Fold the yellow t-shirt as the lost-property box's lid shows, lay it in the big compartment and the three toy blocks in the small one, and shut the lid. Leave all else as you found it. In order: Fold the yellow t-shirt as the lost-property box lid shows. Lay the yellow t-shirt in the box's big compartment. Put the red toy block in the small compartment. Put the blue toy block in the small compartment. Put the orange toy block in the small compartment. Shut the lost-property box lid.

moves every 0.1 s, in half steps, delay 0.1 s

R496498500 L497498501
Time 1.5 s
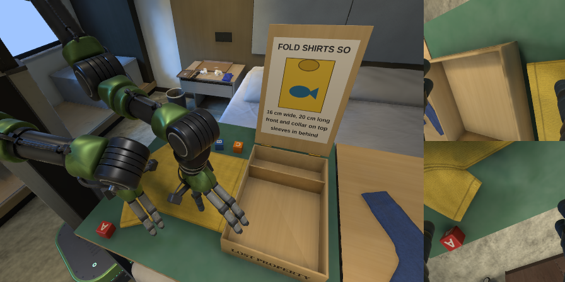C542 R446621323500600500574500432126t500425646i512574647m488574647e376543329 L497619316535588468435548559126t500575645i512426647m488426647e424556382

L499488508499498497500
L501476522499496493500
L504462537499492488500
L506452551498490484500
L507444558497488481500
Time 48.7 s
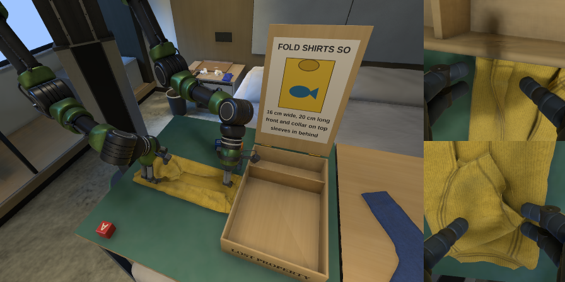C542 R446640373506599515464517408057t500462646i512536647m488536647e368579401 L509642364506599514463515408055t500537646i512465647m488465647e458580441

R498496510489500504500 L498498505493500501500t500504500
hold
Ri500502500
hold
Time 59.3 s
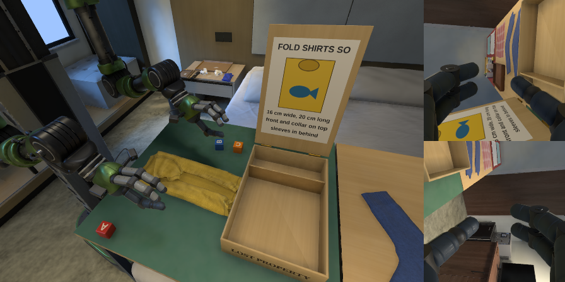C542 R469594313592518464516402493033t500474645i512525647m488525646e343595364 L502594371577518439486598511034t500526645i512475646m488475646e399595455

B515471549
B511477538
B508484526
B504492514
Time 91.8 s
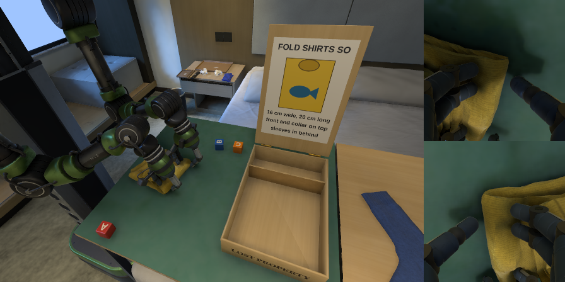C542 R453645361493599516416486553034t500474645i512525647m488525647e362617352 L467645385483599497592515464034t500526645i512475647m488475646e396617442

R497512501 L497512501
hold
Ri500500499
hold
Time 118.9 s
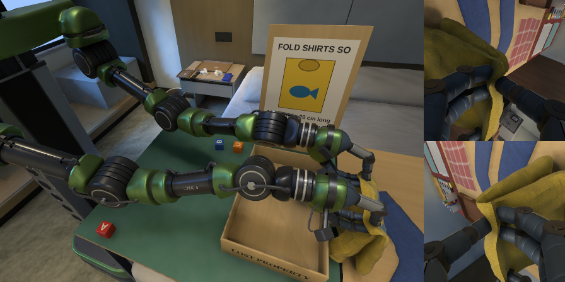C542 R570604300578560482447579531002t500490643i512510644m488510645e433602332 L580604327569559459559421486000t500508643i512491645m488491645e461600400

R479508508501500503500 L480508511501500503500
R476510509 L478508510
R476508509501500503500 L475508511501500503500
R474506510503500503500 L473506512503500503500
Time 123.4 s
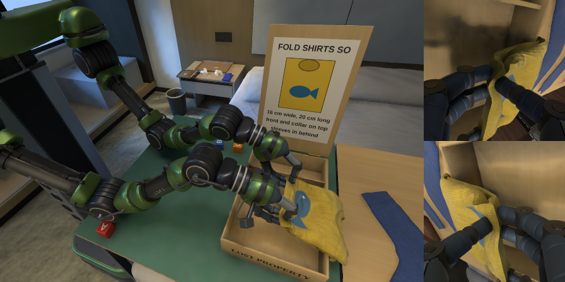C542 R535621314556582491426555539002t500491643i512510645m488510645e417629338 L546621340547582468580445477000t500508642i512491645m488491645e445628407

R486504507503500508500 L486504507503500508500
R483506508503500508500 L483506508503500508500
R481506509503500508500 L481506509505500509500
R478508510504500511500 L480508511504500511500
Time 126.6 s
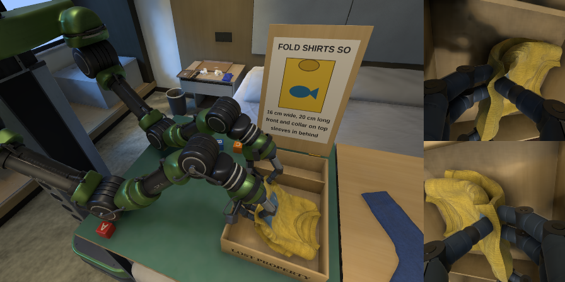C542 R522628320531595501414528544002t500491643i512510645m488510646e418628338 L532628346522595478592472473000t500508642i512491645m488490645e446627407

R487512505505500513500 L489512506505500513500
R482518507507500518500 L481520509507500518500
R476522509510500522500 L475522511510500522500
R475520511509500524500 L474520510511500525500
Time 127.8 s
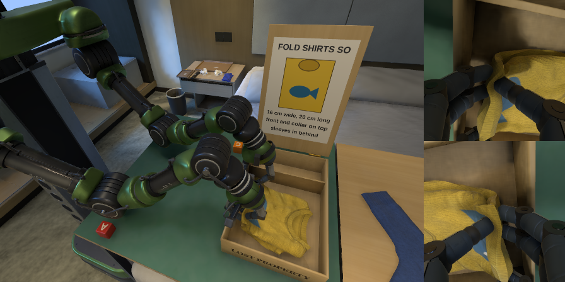C542 R514633323505599511411499545002t500492642i512511646m488511646e423623336 L525633349496599489596501471000t500507642i512490645m488490645e450621405

L497498501
Rt500516492
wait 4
L499500502
R505504498 L504506500
R513514495 L513514495
R518522493502500501500 L518520493
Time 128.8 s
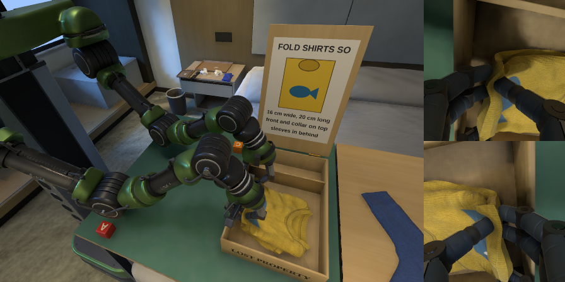C542 R514634323504599511411499545002t500492642i512511646m488511646e423622336 L525634349496599489596501471000t500507642i512490645m488490645e450621405

R517526492501500503500 L518524493501500503500
R514524493502500505500 L513524495502500505500
R509522495502500505500 L510522498502500505500
R505516498 L505516498
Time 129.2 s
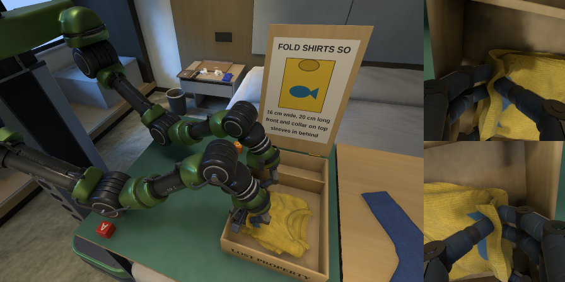C542 R517637322503599512411497545002t500492642i512511646m488511646e424621336 L528637348494599489596502471000t500507642i512490645m488490645e451620405

L502510501501500503500
hold
hold
hold
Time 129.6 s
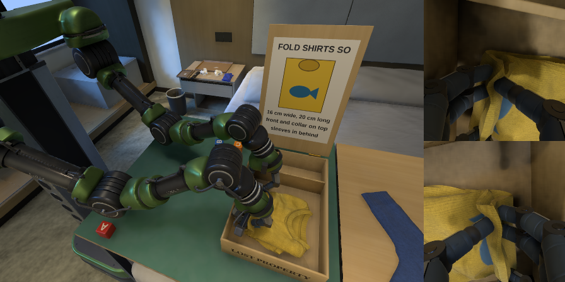C542 R518640322502599513411496545002t500492642i512511646m488511646e424620335 L529640348492599490596505471000t500507642i512490645m488490645e452619405

R497498501 L497498501
R495492502 L495492502
R489486504 L492486503
R484480506 L486482507
R482478507 L482478507
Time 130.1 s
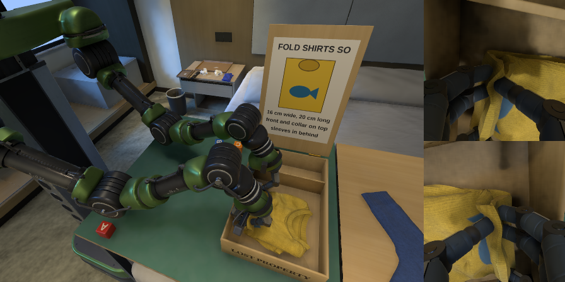C542 R518639322502599513411496545002t500492642i512511646m488511646e424620335 L528639348492599490596505471000t500507642i512490645m488490645e452619405

R481476509 L479478508
R482478507 L479476508
R486480507t500510495i500490495m500489495 L486480507499500497500t500491496i500509496m500509496
R490484502499500497500t500499500i500499499m500499498 L491482505t500502500i500500499m500500499
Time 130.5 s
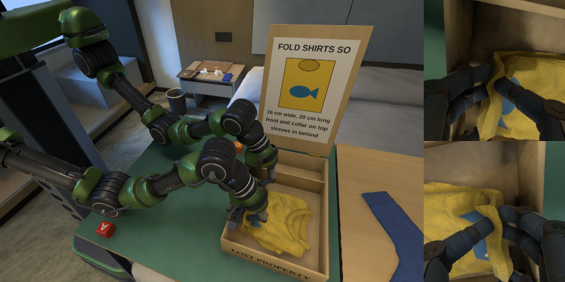C542 R515635323502599513411496545002t500492642i512511646m488511646e424621336 L525635349492599490596504471000t500507642i512490645m488490645e451620405

R495486502t500488503i500508501m500508500 L497486503499500497500t500513503i500490501m500491501
R498488499t500489503i500507501m500506501 L497486501499500497500t500511503i500492501m500493501
R498486499499500497500t500484502i500513501m500513501 L500486500499500497500t500517503i500485502m500486502
R497482501497500497500t500491501i500512501m500508501 L497484501498500495500t500509501i500486501m500492500
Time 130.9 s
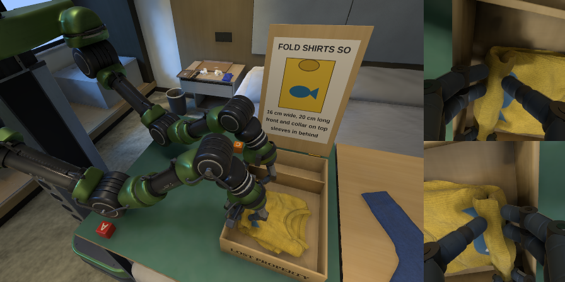C542 R514633323503599512411497545017t500482645i512516646m488517646e423622336 L525633349494599490596503471017t500518645i512484646m488484646e451620405

R494474504497500492500t500495500i500507500m500505500 L495476502497500492500t500505500i500492501m500494500
R489468506496500489500i500502500 L487468505496500489500m500499500
R483458508495500487500i500499500 L482456507495500487500
R479450508493500486500 L479448508493500486500i500501500
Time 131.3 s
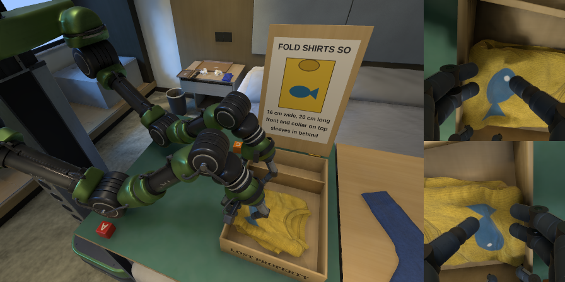C542 R514630323507599511411502545031t500475645i512525647m488523647e423622336 L524630349498599488596498471032t500525645i512475647m488477646e450621405

R482438507494500484500 L482438507494500484500i500502500
R484432506494500484500i500499500 L484434506494500484500
R489446504495500487500 L490448502
L495468502497500492500
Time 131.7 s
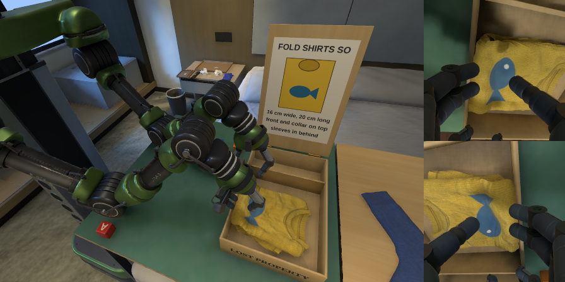C542 R511620324515599507411511545031t500475645i512524647m488523647e422624337 L522620350507599484595489471031t500525645i512476647m488477647e448622404

hold
hold
hold
R508500497501500503500t500498500i500503500m500503500 L507500499501500503500t500503500i500498500m500497500
R516502494502500505500t500496500i500505500m500505500 L515502496502500505500t500504500i500496500m500495500
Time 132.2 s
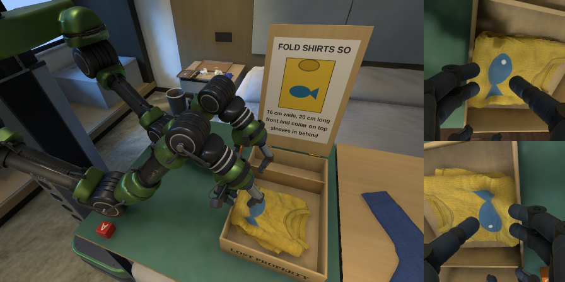C542 R511618324518598506412513545031t500475645i512523647m488523647e422623338 L522618350509598484595487471031t500525645i512476647m488477647e448622404

R526506492501500507500t500495500i500505500m500505500 L526506492504500506500t500505500i500495500m500494500
R530508491502500510500m500504500 L528510491505500509500m500496500
R531512490502500510500t500495500i500505500m500505500 L531512490505500509500t500505500i500495500m500495500
R531512490502500510500 L529514489507500510500
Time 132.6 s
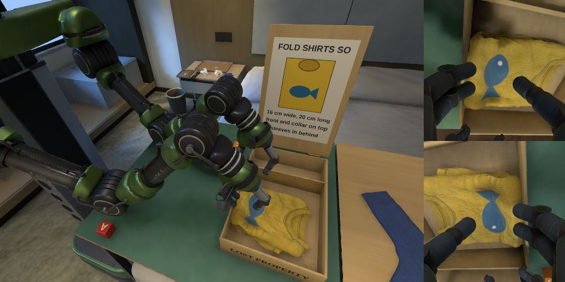C542 R514619323514599507411509545040t500471645i512528647m488528647e425620337 L525619349506599485595490471040t500529645i512472647m488472647e451619403

R528518491502500510500t500495500i500506500m500506500 L528516491505500509500t500505500i500494500m500495500
R528522491503500512500i500504500m500504500 L528522491507500510500i500496500
R526530492503500512500t500494500i500505500m500506500 L527528492504500511500t500506500i500494500m500494500
R524534491504500511500t500496500m500504500 L526534492506500511500t500504500i500496500m500496500
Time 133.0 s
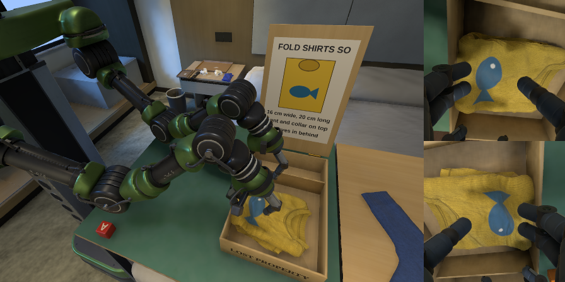C542 R519622322508599508411503545050t500466645i512533647m488533647e428615336 L530622348500599489596497471050t500534645i512467647m488467647e454614402

R518536493504500511500t500494500i500506500m500506500 L520536494504500511500t500506500i500494500m500494500
R513536495503500508500i500504500m500504500 L513536495503500508500t500503500i500496500m500496500
R508536497502500505500t500494500i500506500m500506500 L508536497502500505500t500506500i500494500m500494500
R504536500503500503500t500497500i500504500m500504500 L503536499500500504500t500504500i500496500m500496500
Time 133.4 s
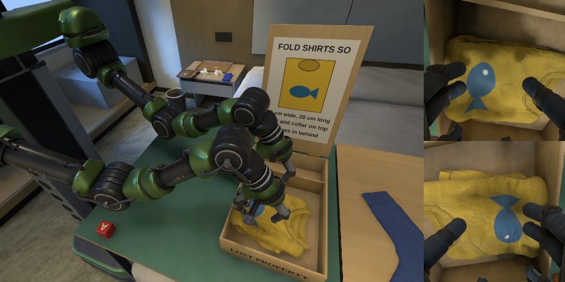C542 R523628320501599511411496545061t500460645i512538647m488539647e430611335 L534628346494599491596503471061t500540645i512461647m488462647e456609402

R503534499501500503500t500494500i500506500m500506500 L500536500501500503500t500506500i500494500m500494500
R500534500t500496500i500504500m500504500 L500534500i500496500m500496500
R500532500t500494500i500506500m500506500 L500534500t500506500i500494500m500494500
R500532500i500504500m500504500 L500532500t500504500i500496500m500496500
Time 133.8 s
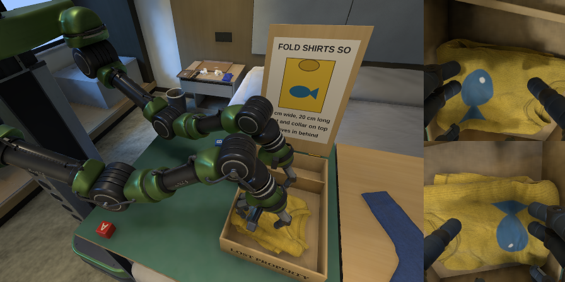C542 R524633320499599512411494545072t500455645i512544647m488544647e430611335 L534633346492599492595506471072t500545645i512456647m488456647e456610402

R500530500500500500500t500495500i500506500m500505500 L500528500t500505500i500495500m500495500
R497528501i500504500 L500526500m500496500
R497526501 L498524499
R498522499 L497522501
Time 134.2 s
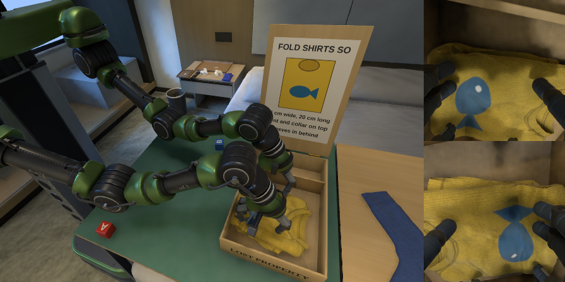C542 R524638320499599512411494545083t500449645i512549647m488549647e429613335 L535638346492599492595506471083t500551645i512451647m488451647e456611403

R498514495 L495516496
R496508489 L496508489
R495502482 L495502482
R492500474 L493498475
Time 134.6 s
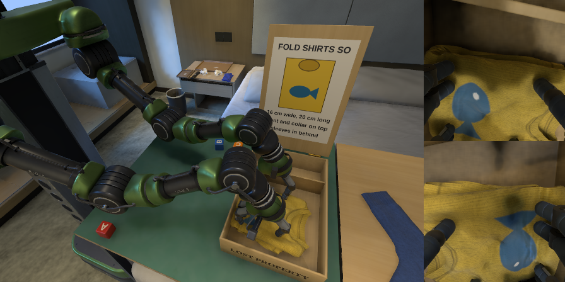C542 R524641320499599512411494545084t500449645i512550647m488550647e428614335 L534642345492599492595506471084t500551645i512450647m488450647e455612403

R490498467 L491498470
R489498465 L491498465
R489498465 L489498465
R488498468 L489498467
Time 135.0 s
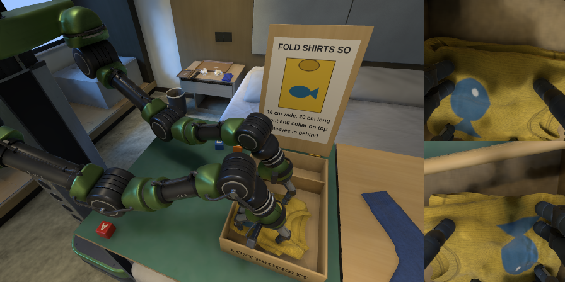C542 R523642315499599512411494545084t500449645i512550647m488550647e428614332 L534642341492599492595506471084t500551645i512450647m488450647e455610400

R489498471 L486498472
R490498478 L489498480
R493498486 L492496488
L496498494
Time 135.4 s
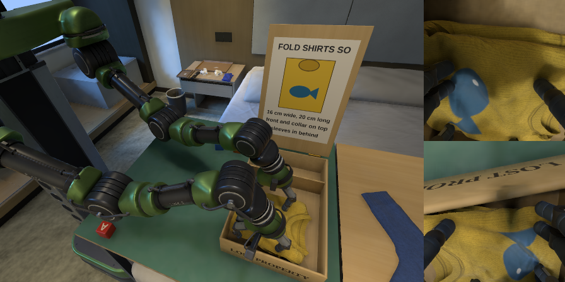C542 R522642310499599512411494545084t500449645i512550647m488550647e427614330 L532642336492599492595506471084t500551645i512450647m488450647e454608398

L496498498
R497498501
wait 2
R497494501 L497492501
R497492501 L498484504501502498500
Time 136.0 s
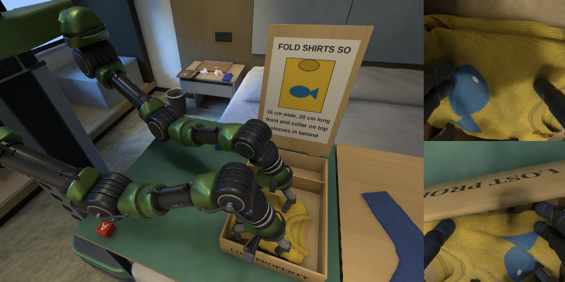C542 R521642309499599512411494545084t500449645i512550647m488550647e427615329 L532642335492599492596506471084t500551645i512450647m488450647e454607397

R497486501 L500476504
R497482501499500497500 L501470507502504496500
R497476503 L502466514502504495500
R495472502499500497500 L507462525504504495500
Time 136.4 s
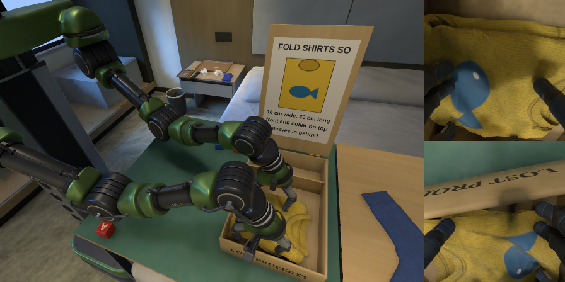C542 R521640309499599512411494545084t500449645i512550647m488550647e427614329 L532639335493599493595505470084t500551645i512450647m488450647e454607397

R495466502499500497500 L512464538505504493500
R493460501498502495500 L519470552505504493500
R487452501497504492500 L523484563506506492500
R480446500497506492500 L526496569506506492500
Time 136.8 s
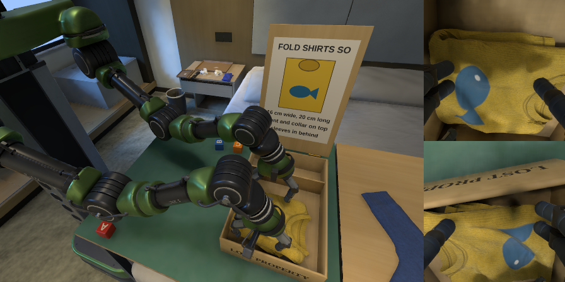C542 R521635309501599511411496545084t500449645i512550647m488550647e427614329 L534634340496600495595503468084t500551645i512450647m488450647e455607398

R474442499495506491500 L524512563505506493500
R467442501495508491500 L520524553506506496500
R455442502496510489500 L514536537
R442444503496512489500 L509542524503504497500
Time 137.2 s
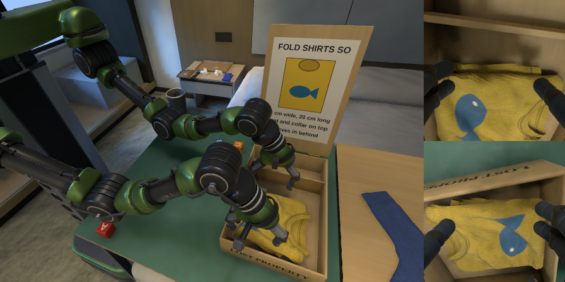C542 R518627309507599509412502548084t500449645i512550647m488550647e426616330 L538635350499600498594500465084t500551645i512450647m488450647e456611403

R426450504498512490500 L504544515
R415454504498510490500 L501540507
R412458505498510490500 L498536504
R417462505497508492500 L497530501
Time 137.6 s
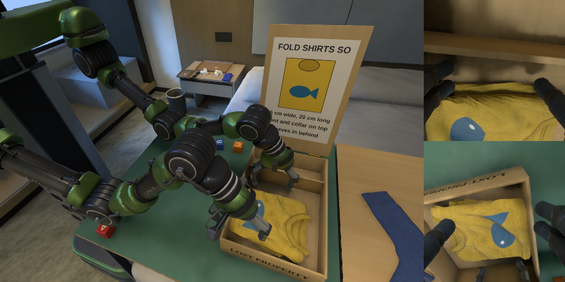C542 R508619309513599506416508553084t500449645i512550647m488550647e422622330 L539641353500600500593500463084t500551645i512450647m488450647e455615405

R439474504 L497520501
hold
R486494502500502500500
hold
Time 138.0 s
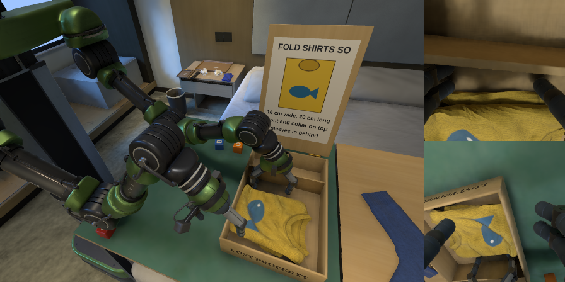C542 R497614309517598504418512556084t500449645i512550647m488550647e418627331 L539645353500600500593499463084t500551645i512450647m488450647e454616406

hold
hold
L495498496501502503500
L493498490
L491498481503504503500
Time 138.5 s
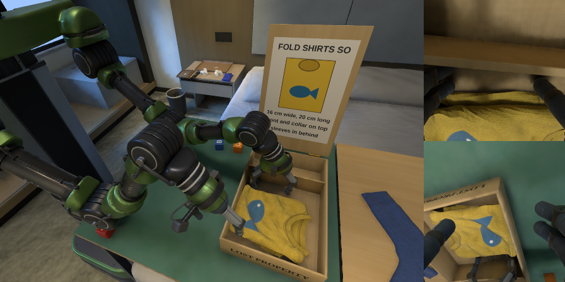C542 R497614310517598504418512557084t500449645i512550647m488550647e418627331 L539646353500600500593500463084t500551645i512450647m488450647e454616406

L489498475501504503500
L488498473499506502500
L486498472500506500500
L484498471500506500500
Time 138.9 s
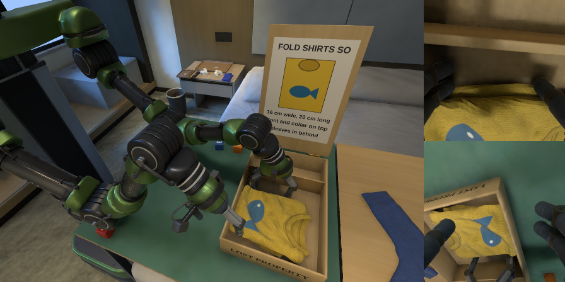C542 R497614310517598504418512557084t500449645i512550647m488550647e418627331 L538646349498600501592502461084t500551645i512450647m488450647e455614404

L484498471500506500500
L489498480
hold
hold
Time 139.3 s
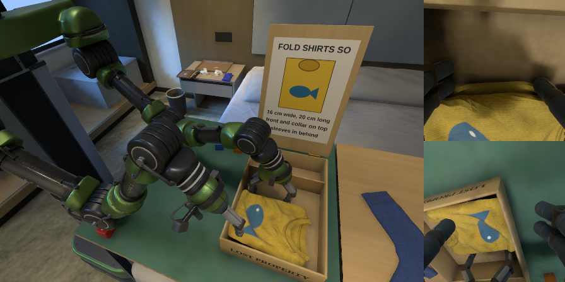C542 R497614310517598504418512557084t500449645i512550647m488550647e418627331 L536646345498600501591502458084t500551645i512450647m488450647e454613402

hold
hold
L495498496500502500500
L493498490
L490498483500504500500
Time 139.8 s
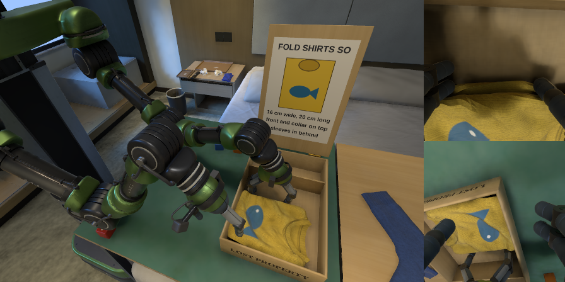C542 R497614310517598504418512557084t500449645i512550647m488550647e418627331 L536646344498600501590502457084t500551645i512450647m488450647e454613401

L489498480
L489498480500504500500
L490498483
hold
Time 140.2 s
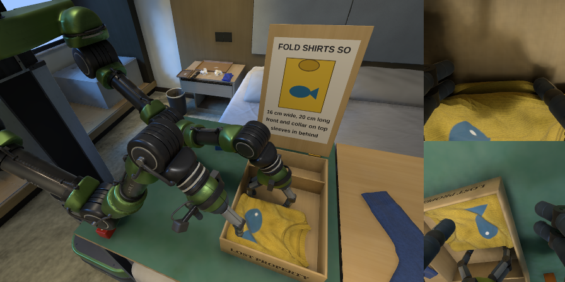C542 R497614310517598504418512557084t500449645i512550647m488550647e418627331 L535646341498600501590502456084t500551645i512450647m488450647e454612400

L495498496
hold
hold
L500498509
L503496517500496500500
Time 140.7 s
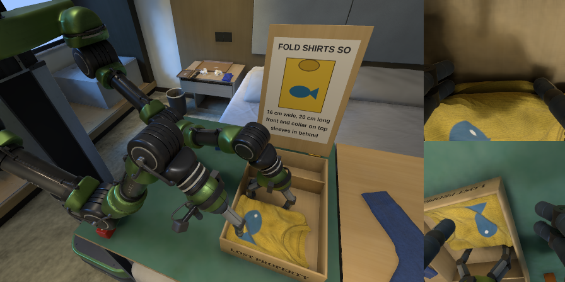C542 R497614310517598504418512557084t500449645i512550647m488550647e418627331 L534646340498600501589502455084t500551645i512450647m488450647e453611399

L508492526500492500500
L510486531498490499500
L511478533499488497500
L510472533498488495500
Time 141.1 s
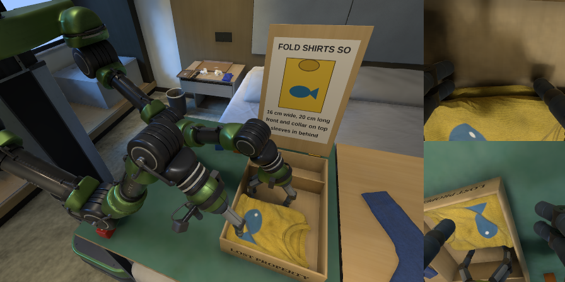C542 R497614310517598504418512557084t500449645i512550647m488550647e418627331 L536645343498600501591502459084t500551645i512450647m488450647e454612400

L506476522
hold
hold
L498496504
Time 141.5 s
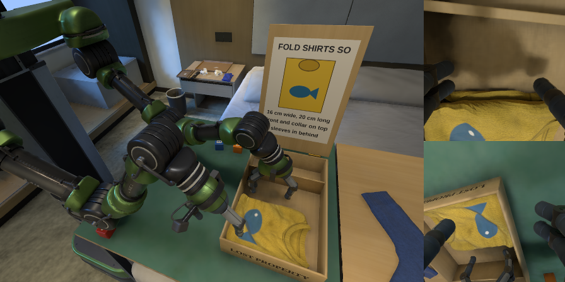C542 R497614310517598504418512557084t500449645i512550647m488550647e418627331 L537641347500600500593500463084t500551645i512450647m488450647e454613402

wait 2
R497494501 L499494502
R497486501e501486498 L497486501e503482499
R497474501e501472498 L497474501e503468499
R497458501e501456498 L497458501e503454499
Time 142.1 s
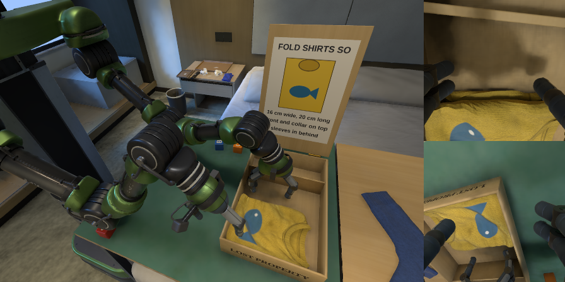C542 R497614310517598504418512557084t500449645i512550647m488550647e418626331 L537641347500600500593500463084t500551645i512450647m488450647e454613402

R497444501e503446499 L497444501e503442499
R497432501e508436497 L497430501e505434498
R499428502e508434497 L499428502e505432498
R499434502e505436498 L499432502e505434498
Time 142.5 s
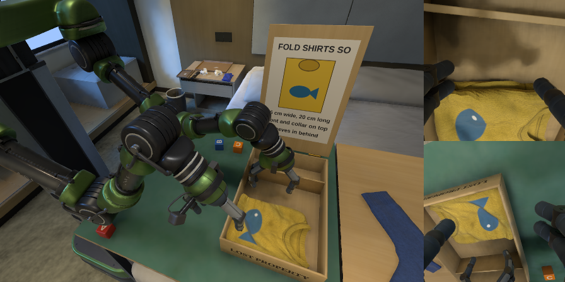C542 R497606309517598504418512557084t500449645i512550647m488550647e419619331 L537633347500600500593500463084t500551645i512450647m488450647e454605402

R499438502e503438499 L499438502e503436499
R497440501e501440498 L497440501e503436499
R497440501e501440498 L497442501e503436499
R497440501e501440498 L497442501e503436499
